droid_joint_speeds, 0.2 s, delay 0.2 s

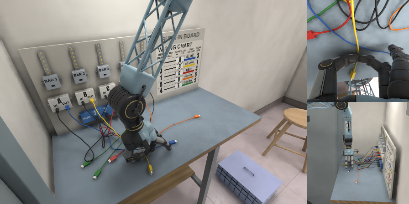R joints -12 81 32 100 84 -43 5, 560 325 14, 14 -16 -98, 26 -95 19, 0, tips 0 -10 159, 30 95 176, 0 7 161, -30 95 176. Torso joints 773. Camera 147 393 505, 83 -22 -51, -27 -96 -3

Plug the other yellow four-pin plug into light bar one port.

[0.00, 0.00, 0.00, 0.00, 0.00, 0.00, 0.00, 0.89, 0.000, -0.064, 0.017, 0.000, 0.051, -0.037, 0.000, 0.094, 0.028, 0.000, 0.019, -0.018, 0.000]
